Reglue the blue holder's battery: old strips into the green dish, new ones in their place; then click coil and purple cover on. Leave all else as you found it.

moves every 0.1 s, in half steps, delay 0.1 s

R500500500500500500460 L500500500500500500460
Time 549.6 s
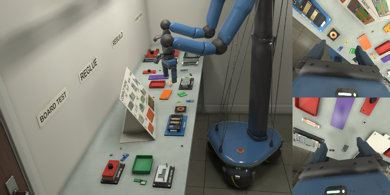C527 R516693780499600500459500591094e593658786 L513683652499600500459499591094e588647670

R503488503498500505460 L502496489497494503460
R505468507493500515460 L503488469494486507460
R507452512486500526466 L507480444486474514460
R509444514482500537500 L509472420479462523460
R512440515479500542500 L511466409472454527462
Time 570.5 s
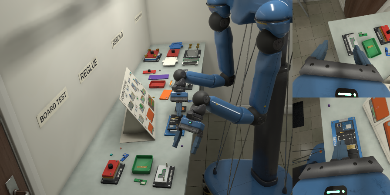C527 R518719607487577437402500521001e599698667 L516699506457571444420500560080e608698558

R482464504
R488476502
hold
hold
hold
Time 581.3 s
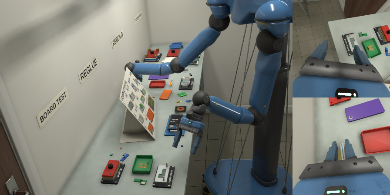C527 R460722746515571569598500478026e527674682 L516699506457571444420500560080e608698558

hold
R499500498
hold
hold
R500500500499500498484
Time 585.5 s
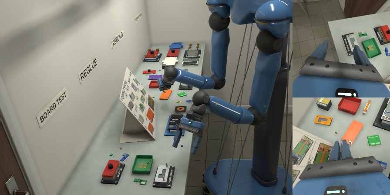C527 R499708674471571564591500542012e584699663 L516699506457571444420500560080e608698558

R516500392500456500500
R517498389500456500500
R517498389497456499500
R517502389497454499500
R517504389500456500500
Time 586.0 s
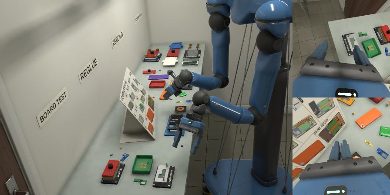C527 R504708644448571547566500575012e589699665 L516699506457571444420500560080e608698558

R516506387500458500500
R513510386498458501500
R512518389498460501500
R509528397500466500500
R502540425500476500500
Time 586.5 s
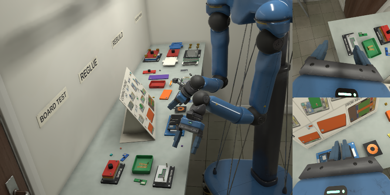C527 R508710614433571523532500595012e586699663 L516699506457571444420500560080e608698558

R497542456498486501500
R498528482
hold
R499500498
hold
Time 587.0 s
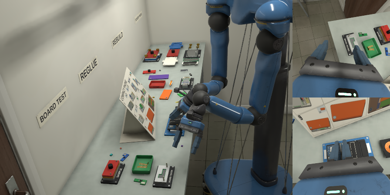C527 R508717603431571515521500598012e586699661 L516699506457571444420500560080e608698558

L500500500
hold
hold
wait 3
R498514501
R499526503
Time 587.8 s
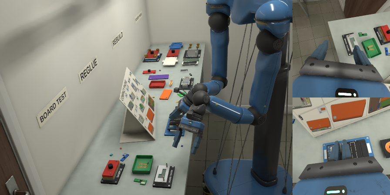C527 R508717603431571515521500598012e585699661 L516699506457571444420500560080e608698558

R499526503
R500518500500500500508
R500510500
hold
hold
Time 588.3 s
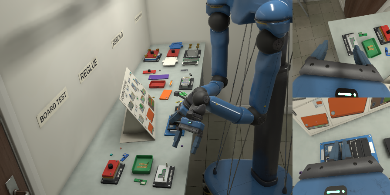C527 R507723603431571515521500598012e586699662 L516699506457571444420500560080e608698558

hold
hold
hold
hold
R500492500
R503486501
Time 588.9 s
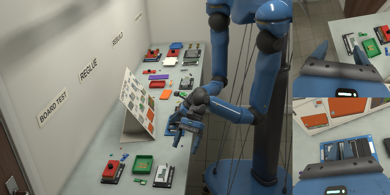C527 R507723603431571515521500598020e586699662 L516699506457571444420500560080e608698558

R517490511
R529498521
R521510516
R508516505
hold
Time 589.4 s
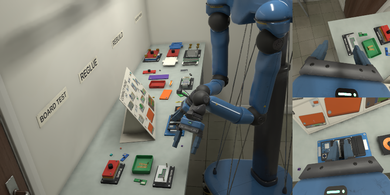C527 R511722606431571515521500598020e588699666 L516699506457571444420500560080e608698558

R500506500
hold
hold
R500486504
R497466514501502497506
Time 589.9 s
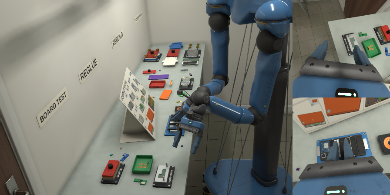C527 R512722606431571515521500598020e588699667 L516699506457571444420500560080e608698558

R485458546499510498500
R477462581499520498500
R471472600499528496500
R469480607499530496500
R470486609499530498500
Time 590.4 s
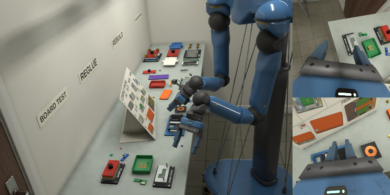C527 R506713625436573525537501593026e590699668 L516699506457571444420500560080e608698558

R470490609499532498500
R471490611501534497500
R471492611499536498500
R470494609499536498500
R470494609499536498500
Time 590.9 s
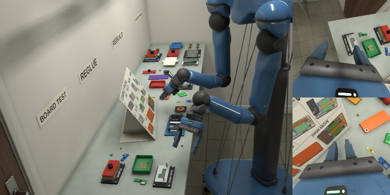C527 R498711655449575542563501577026e593699667 L516699506457571444420500560080e608698558

R470494609499536498500
R470496609497538499500
R472496608497538499500
R470496609499538498500
R470496609499540498500
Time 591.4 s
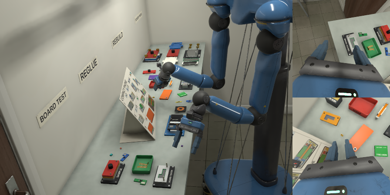C527 R490710685467577554586501551026e583699663 L516699506457571444420500560080e608698558

R469498607499540498500
R464498605500540500500
R458498601500538500500
R450498595498534501500
R441500588498532501500
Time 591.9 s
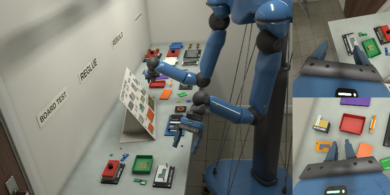C527 R480709714490578561599500517026e562695667 L516699506457571444420500560080e608698558

R437500577500528500500
R436500568500524500500
R439502561498520501500
R443504553498516501500
R448506549500516500500
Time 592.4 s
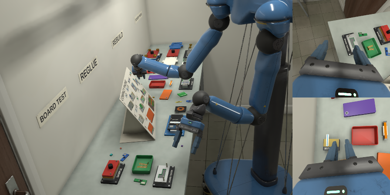C527 R464710734505579561600500493026e538684677 L516700506457571444420500560080e608698558

R451508546501514502500
R455512540501512502500
R463516533498510501500
R474520527498508501500
R483524523501506502500
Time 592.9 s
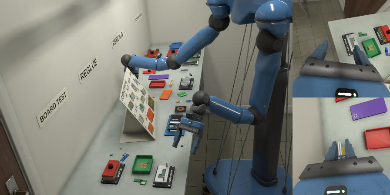C527 R453713745512580559598499481026e522669685 L516699506457571444420500560080e608698558

R490516512501504502500
hold
hold
hold
hold
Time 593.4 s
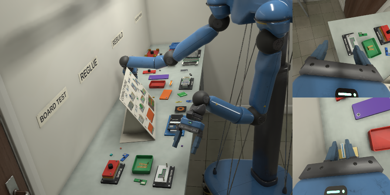C527 R451717748513580559598500478026e518663687 L516700506457571444420500560080e608698558

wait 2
R501524504
R500546506
R500540504
R500520500
R501510497
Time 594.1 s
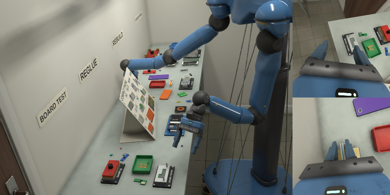C527 R451724749513580559598500478026e517661688 L516699506457571444420500560080e608698558

hold
R500498500
hold
R500500500499500498484
hold
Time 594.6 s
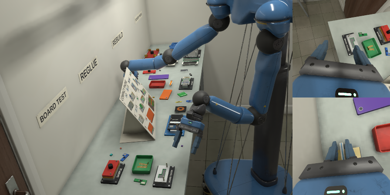C527 R451725748513580559598500478026e517661688 L516699506457571444420500560080e608698558

R500498500
hold
hold
R500492500
R500486500500500500497
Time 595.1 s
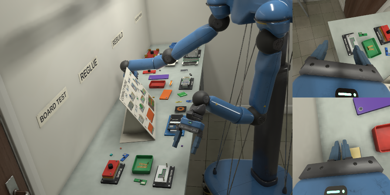C527 R451725748514580559598499478012e516660688 L516699506457571444420500560080e608698558

R500478500
R502474499
R502482499
hold
hold
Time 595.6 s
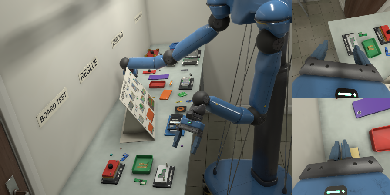C527 R451720748514580559598499478012e518662688 L516699506457571444420500560080e608698558

hold
R504480499500498500500
R509462495
R519462487501496502500
R528468479
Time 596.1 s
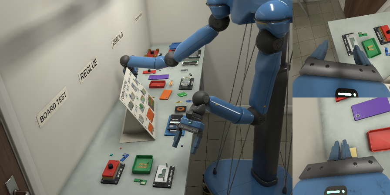C527 R452715747513580559598500479012e519664687 L516699506457571444420500560080e608698558

R538474471500494500500
R543478465501492497500
R547484461501492497500
R550486456502492499500
R555490446502488499500
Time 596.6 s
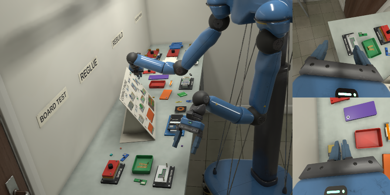C527 R462709739509580560599500486012e531678681 L516699506457571444420500560080e608698558

R556492439502486499500
R560492431502484499500
R559494423500480500500
R554496414500476500500
R549494407501472497500
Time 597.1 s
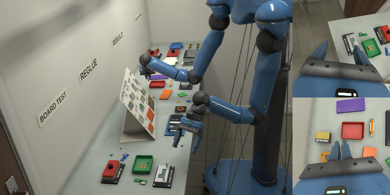C527 R479706719498579562600501503012e550691671 L516699506457571444420500560080e608698558

R541494402501470497500
R533494398500468500500
R525494395500464500500
R520494392500462500500
R516494392499462498500
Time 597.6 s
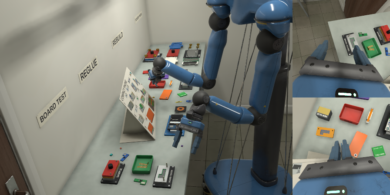C527 R488704691479578559594500534012e569697663 L516699506457571444420500560080e608698558

R513494391499460498500
R510496390500458500500
R510500388498458501500
R510502388497460499500
R514506388497460499500
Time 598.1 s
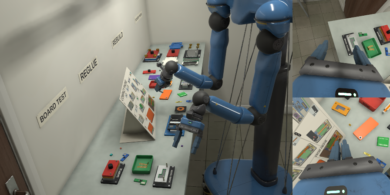C527 R492702660458578547574500567012e579699660 L516699506457571444420500560080e608698558

R521512388497458499500
R526516390499460498500
R533522394499460498500
R539530398497460497500
R545538402497462497500
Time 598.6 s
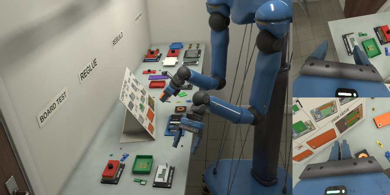C527 R500706631445579528544499590012e583699661 L516700506457571444420500560080e608698558

R548544410497466499500
R539544432497474499500
R526540456499482498500
R513524476499490498500
hold
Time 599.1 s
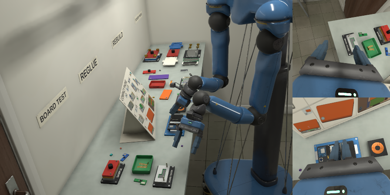C527 R509717613441580513521500598012e588699665 L516699506457571444420500560080e608698558

hold
R500500500
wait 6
R499514498501500502500
R497528499
R498528501
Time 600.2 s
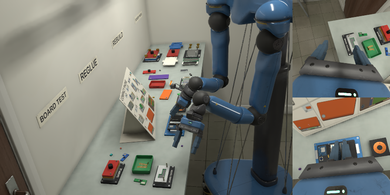C527 R509718612441580513521500598012e588699666 L516699506457571444420500560080e608698558

R500520500500500500508
R500510500
hold
hold
hold
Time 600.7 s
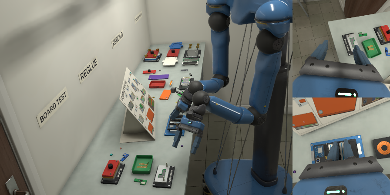C527 R509723612441580513521500598020e589699667 L516699506457571444420500560080e608698558

hold
R500492500
R503486497
R510490481
R517500470
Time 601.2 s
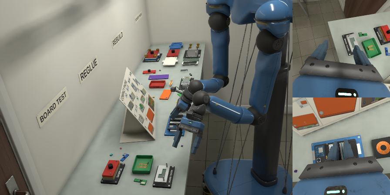C527 R509722612441580513521500598020e589699666 L516699506457571444420500560080e608698558

R513510478
R504516492
R500510500
hold
R501504502500500500500
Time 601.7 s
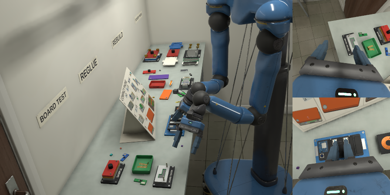C527 R512723608441579513521500598020e588699665 L516699506457571444420500560080e608698558

hold
R501502502
R501484502
R502462506500498500540
R508442521500494504540
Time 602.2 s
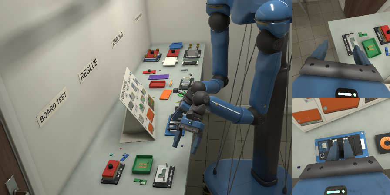C527 R512722608440579513521500598020e588699665 L516700506457571444420500560080e608698558

R515434541500492506540
R525452568500494506540
R532476586501496508540
R537492595501498508535
R536500598501502508500
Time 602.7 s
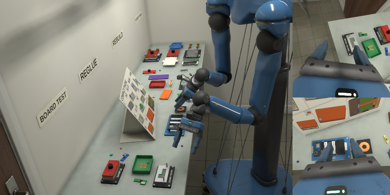C527 R518709624435575509515501599062e596698677 L516700506457571444420500560080e608698558

R530516593503504509500
R524534583503506509500
R510544556
R497544527501502504500
R495528508
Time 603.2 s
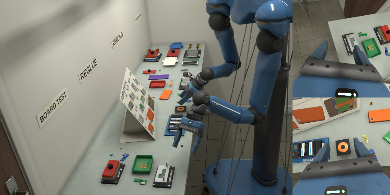C527 R524716645430571512518501598076e615688698 L516699506457571444420500560080e608698558

hold
hold
hold
hold
hold
hold
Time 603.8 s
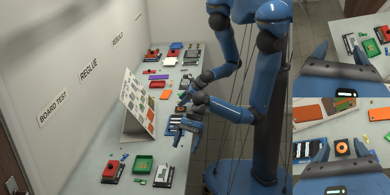C527 R524719646430570513518500598076e617687698 L516699506457571444420500560080e608698558

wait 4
R492528496
R485552495501498497500
R490544497
R497524499500500500500
R500510500
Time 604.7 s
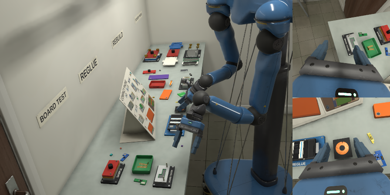C527 R522726645431571513518500598076e617688696 L516700506457571444420500560080e608698558

hold
hold
R500498500500500500481
hold
hold
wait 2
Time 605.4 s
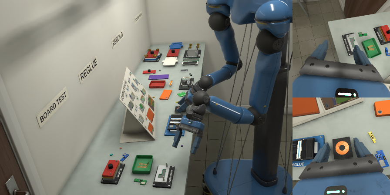C527 R521728645430571513518500598076e617688696 L516699506457571444420500560080e608698558

hold
hold
R500494500
R500488500500500500497
R500478500
